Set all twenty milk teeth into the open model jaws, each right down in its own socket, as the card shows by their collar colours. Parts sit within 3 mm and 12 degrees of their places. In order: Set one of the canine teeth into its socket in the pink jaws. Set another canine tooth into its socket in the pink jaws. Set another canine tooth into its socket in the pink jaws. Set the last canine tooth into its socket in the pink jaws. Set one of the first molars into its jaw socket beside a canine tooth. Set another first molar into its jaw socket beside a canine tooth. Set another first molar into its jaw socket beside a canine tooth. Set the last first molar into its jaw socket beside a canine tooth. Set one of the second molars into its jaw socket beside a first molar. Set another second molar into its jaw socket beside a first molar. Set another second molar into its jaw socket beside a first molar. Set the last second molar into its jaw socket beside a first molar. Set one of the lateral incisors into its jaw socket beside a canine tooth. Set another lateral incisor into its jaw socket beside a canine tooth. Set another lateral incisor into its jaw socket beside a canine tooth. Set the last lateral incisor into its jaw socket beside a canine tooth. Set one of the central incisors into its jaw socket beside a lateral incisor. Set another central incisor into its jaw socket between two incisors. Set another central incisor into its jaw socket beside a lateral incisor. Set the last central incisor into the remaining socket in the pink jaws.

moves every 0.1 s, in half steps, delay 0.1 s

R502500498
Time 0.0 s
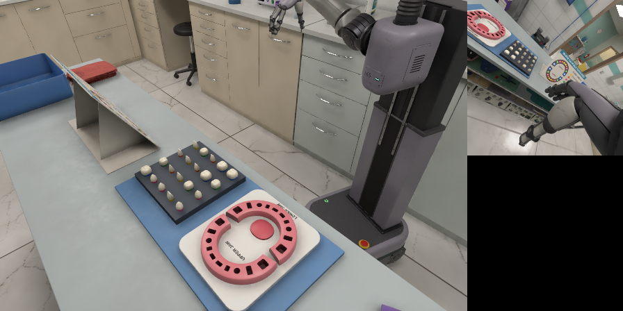C540 R540578495500600500407500463081t513490603i518589604m503590605r489590602e568565574

hold
Ri501500500r500491501
Rm501500500r500464495
R500498498i502500500m502500500r502447473
Rr502457456
Rr502481464
Rr501497482
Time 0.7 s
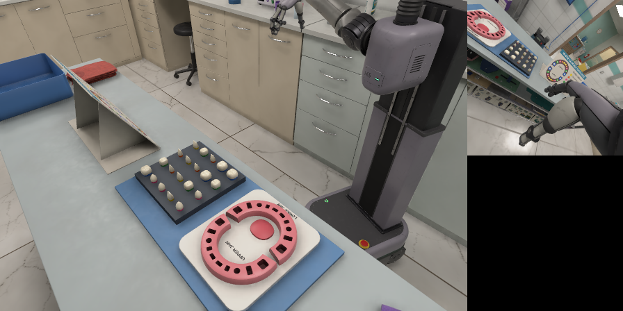C540 R540579495500600500407500463081t513490603i520589604m505590605r491536577e568565574

Rr500499494
Rr500500495
B503502503
Rr500501498 B511507510
B522515519
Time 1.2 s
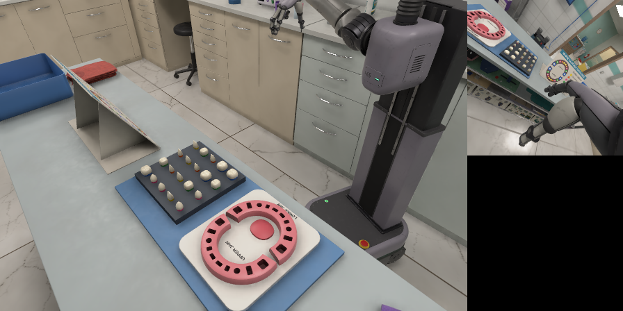C540 R540578495500600500407500463081t513489603i520589604m505590605r491533556e568565573

B533522528
B542529537
B549534543
B553537547
B554538548
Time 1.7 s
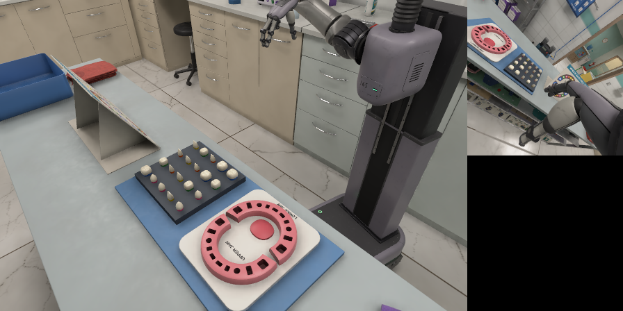C540 R529579466500600500412500453081t513489603i520589604m505590605r492534555e548564547

B553537547
B550535544
B544531539
B536525532
B526517524
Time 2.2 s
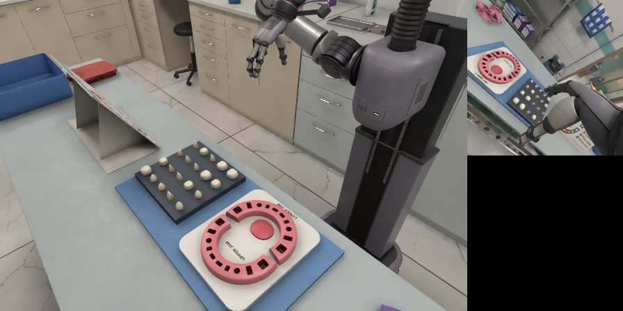C540 R518579421500600500421500439081t513489603i520589604m505590605r492534555e525565504

B515510514
hold
hold
hold
hold
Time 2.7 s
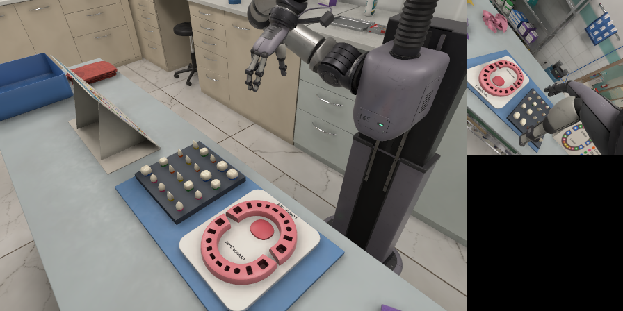C540 R517578408500600500424500436081t513489603i520589604m505590605r492534555e519565492

hold
hold
hold
hold
R500500498
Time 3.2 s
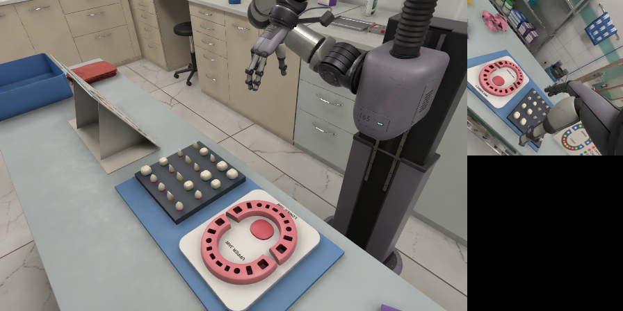C540 R517578408500600500423500436081t513489603i520589604m505590605r492534555e519565492

R491504489
R474512474498500498500
R448524455496500496500e480512478
R420542435493500495500e471520467
R395564423493502495500e464528457
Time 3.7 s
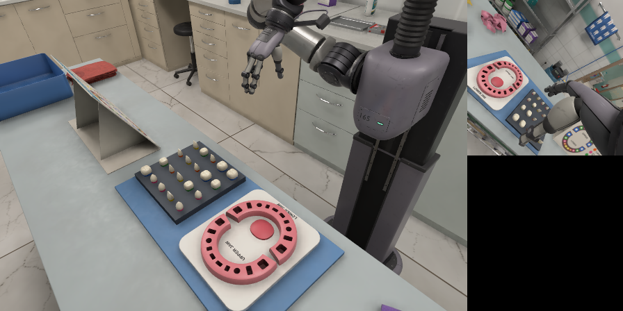C540 R514580406501600499424500436081t513489603i520589604m505590605r492534555e518565490

R376590417e459538451
R366616422e459546451
R365636430498502502500e462554453
R375646445503502506500e466558457
R392644460505500508500e470560463
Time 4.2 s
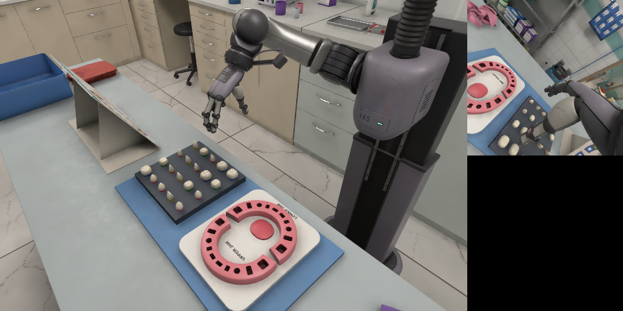C540 R490597391504600497423501436081t513489603i520589604m505590605r492534555e511572481

R415628476505500508500e477552470
R440600485505498506500e484542479
R465562493
R484532497
hold
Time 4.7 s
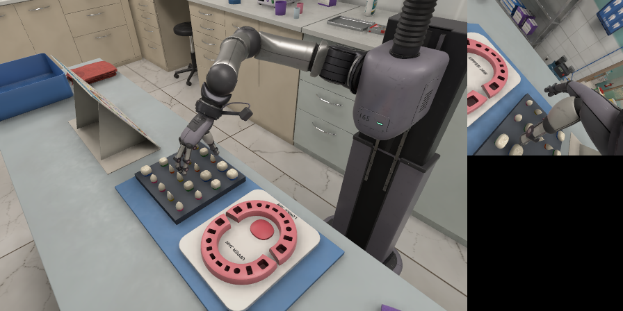C540 R473621386501600500423501436081t513489603i520589604m505590605r492534555e506581475

R502502500500500502500
hold
hold
hold
hold
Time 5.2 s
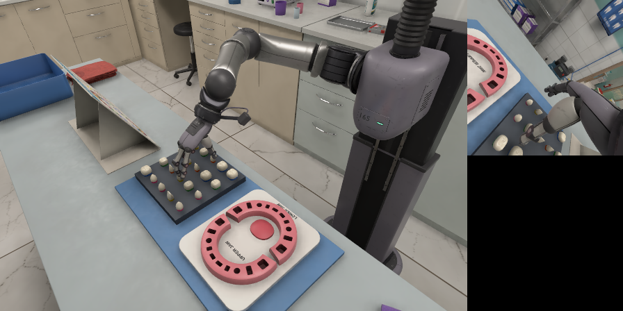C540 R473622386500600500423500436081t513489603i520589604m505590605r492534555e506582475

hold
R504496498
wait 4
R493490495t500507501i500490501m500493500
R481484488t500512501i500485501m500488500
R455482474t500512501i500487500m500488500
R432494462t500512500i500489500m500488500
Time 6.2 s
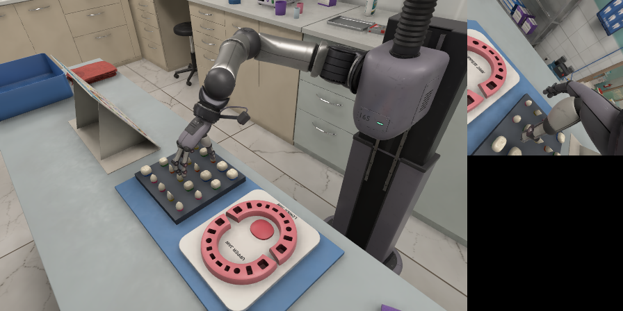C540 R472621385500600500423500436073t513496604i520579606m505583605r492534555e506581474

R424524457t500512500i500488500m500488500
R430560460t500513500i500489500m500488500
R453594474t500511500i500495500m500489500e491534463
R475616486t500503500i500497500m500495500e492546479
R492620497t500503500i500498500m500497500e493548489
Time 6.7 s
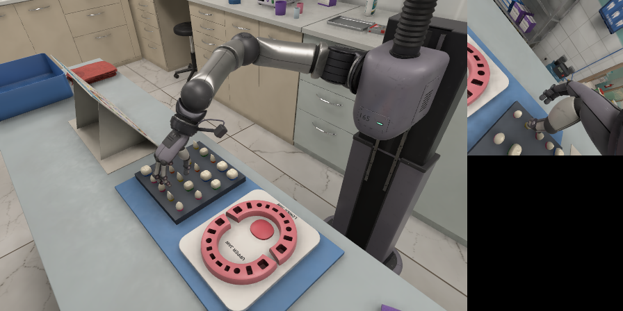C540 R459627378501600500423501436037t513514605i520563605m505564605r492534555e504582463

R500610500t500503499i500496499m500498499e495540492
R504586500t501515497i499492499m500492498r500500498e498530496
R504560500t500504500i500498500m500497500r500500499e497524494
R504534500t500497501i500503501m500502501r500500501
Rr500500501
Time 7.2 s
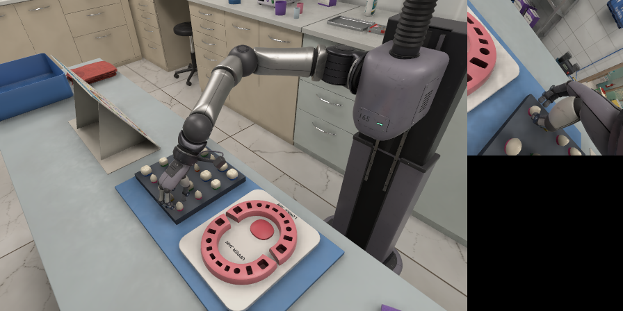C540 R457647377500600500423500436020t513524603i519557605m505557604r492534554e503590462

hold
hold
hold
R502502500t500506500i500495500m500495500
R500504500i500494500
Rt500506500i500493500m500495500
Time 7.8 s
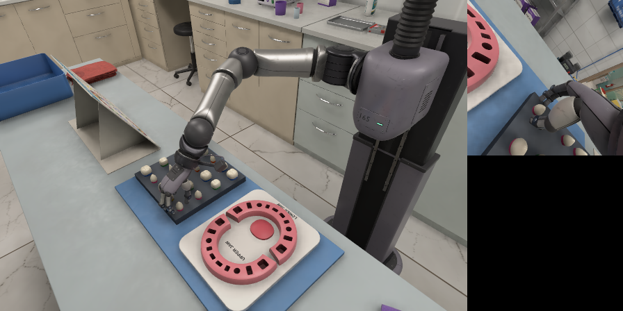C540 R458649377500600500423500436029t513519605i520560606m505560605r492534555e503591462

Rt500505500i500493500m500495500
Rt500504500i500493500m500495500
R502496500t500505500i500493500m500494500
R502484500t500500499i500498500m500494500
R504470498t500503499i500496499m500499499
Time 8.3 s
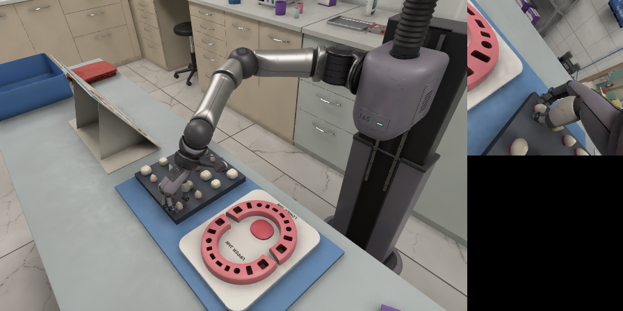C540 R457650377500600500423500436014t513525605i520551606m505552606r492534555e503591461

R513448487500492502500t501509497i499495498m500498498r500500499
R527432469500482502500t501514497i499494498m500497498r500500497
R549434441500470500500t501513497i499494498
R571448415500462500500m500496498e500488456
R585468396500456500500i499493498m500495498r500500498
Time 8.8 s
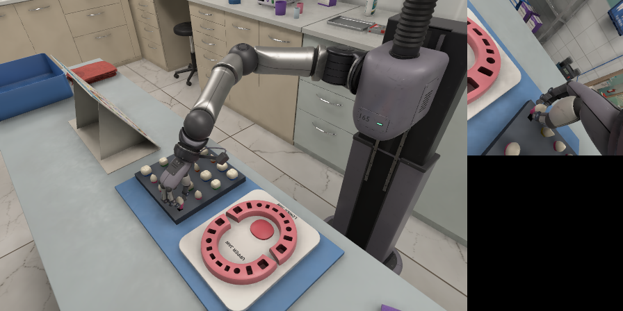C540 R460641374500600500428500431012t512526605i520550606m505551605r492534553e503587460

R592482387500452500500r500500498
R596492385500450500500
R596496385500450500500t502512496r500500498e512504415
R598498385500452500500e516514408
R596500387500452500500
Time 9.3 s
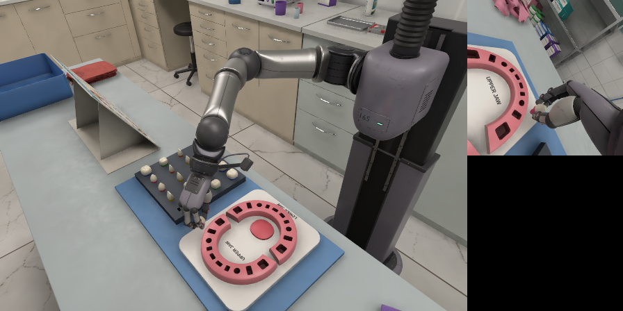C540 R477637352500600500453500412011t512526605i521549606m506551605r492534550e504586446

R589504394500456500500i498493497r500501498
R580508406498460500500
R558514432498470500500
R537518461498480500500
R518518482t503512497r500501499
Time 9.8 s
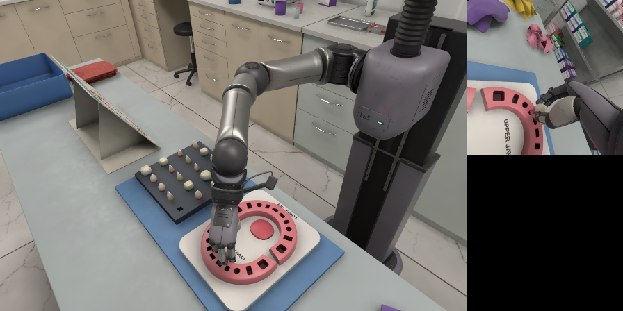C540 R493638332500600500481500402011t512527604i521549606m506551605r492535548e508589429

R507510493
Rm499494498r500501499
Rt502513496
hold
hold
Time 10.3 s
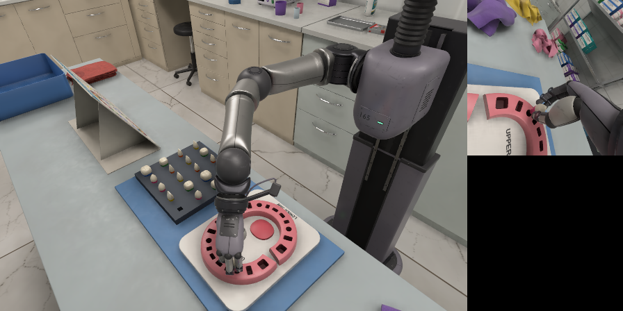C540 R495641330500600500485500401011t513526605i520550606m505551605r491536547e509591427

R502500502
R502502504
R502506504
R502508504
R502512502
R502512500
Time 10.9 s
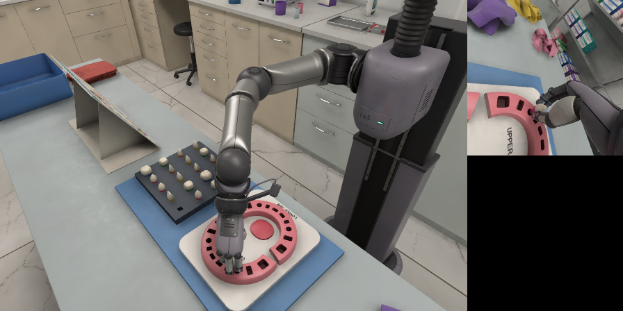C540 R495642330500600500485500401011t513527605i520550606m505551605r491536547e509591427

R504514500
R504514500
R502514500
R502514500e500512500
R502514500e500512500
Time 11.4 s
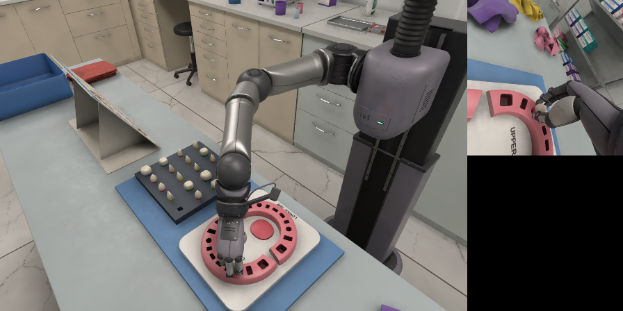C540 R495645331500600500485500401011t513527605i520550606m505551605r491536547e509592427

R502510500e500510500
Re500506498
hold
hold
hold
